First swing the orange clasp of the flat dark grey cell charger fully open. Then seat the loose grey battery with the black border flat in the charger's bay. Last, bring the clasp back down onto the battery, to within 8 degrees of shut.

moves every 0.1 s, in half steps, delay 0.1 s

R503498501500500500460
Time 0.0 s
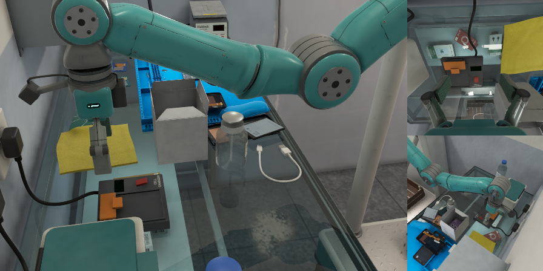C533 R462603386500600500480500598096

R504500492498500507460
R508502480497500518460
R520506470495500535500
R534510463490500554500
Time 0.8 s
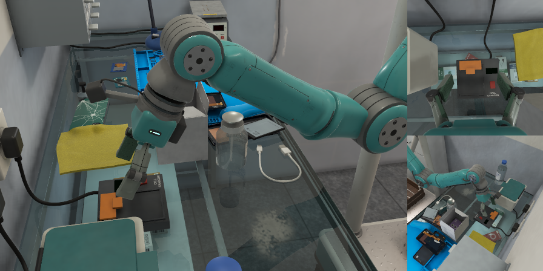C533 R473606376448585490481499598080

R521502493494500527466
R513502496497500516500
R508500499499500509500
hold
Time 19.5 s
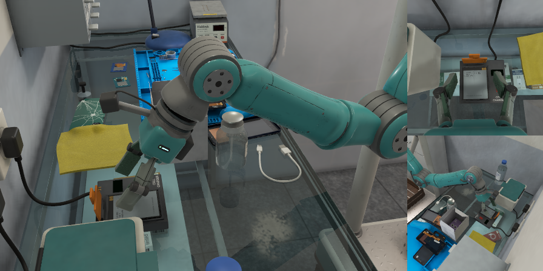C533 R472609374443581489480499598075

R462480494500500494500
R455478492501502491500
R461490492
R473504494499500498500
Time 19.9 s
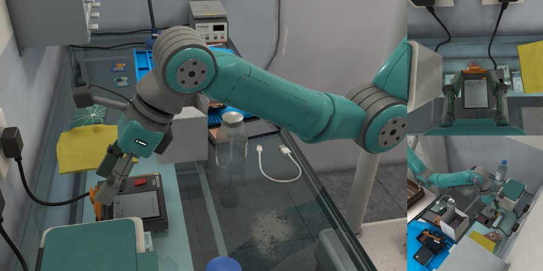C533 R464606372447584489480500598044

R487510498499500498500
R494508500
hold
hold
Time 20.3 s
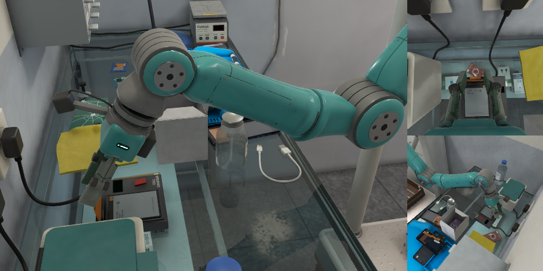C533 R459608371448585490481500598037

hold
R502498499500500500486
hold
hold
hold
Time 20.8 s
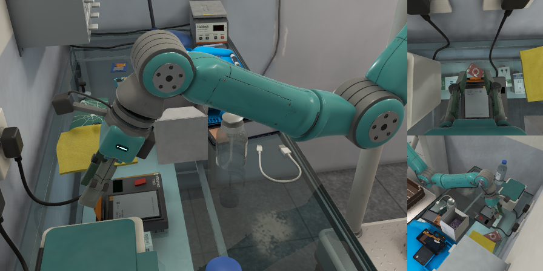C533 R459608371448585490481500598033

hold
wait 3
R503496501
R505496503499500503500
R509496503499500504500
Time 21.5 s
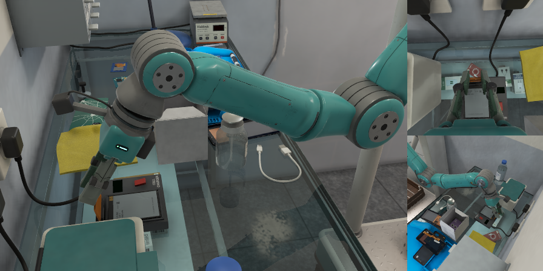C533 R459608371448585490481500598024

R516496503500500506500
R520498504499500509500
R523500505497500509500
R525504505497500511500
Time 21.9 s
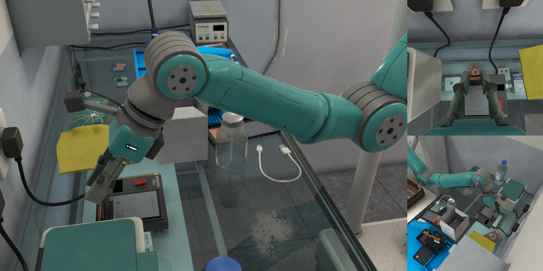C533 R462608372444582489480500598024

R525508505499500511500
R523512505499500511500
R518514504497500511500
R516516505497500509500
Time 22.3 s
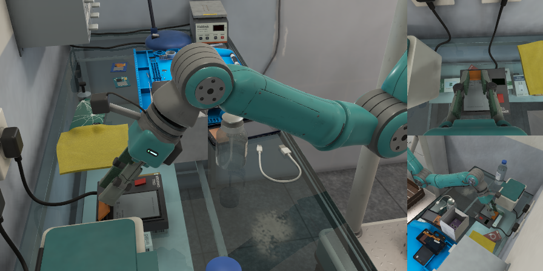C533 R467610372437577488480500598024

R512514504499500509500
R509512503499500509500
R507508502
R503504501499500503500
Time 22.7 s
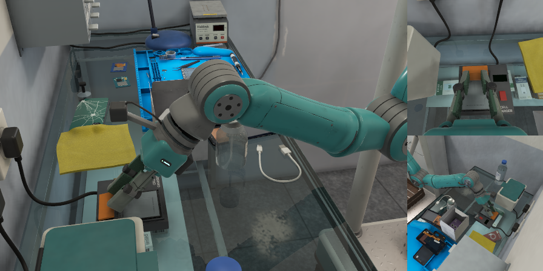C533 R470614373432572486480500598024

R503502501
hold
R503502501500500500500
hold
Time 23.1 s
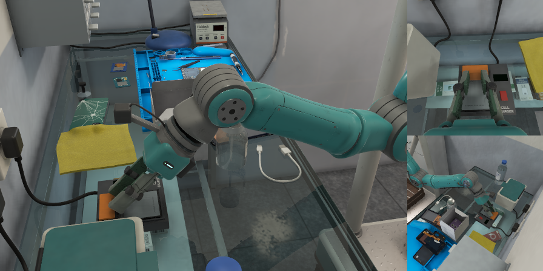C533 R470614373431571486480500598024

R503502501500500500512
hold
hold
hold
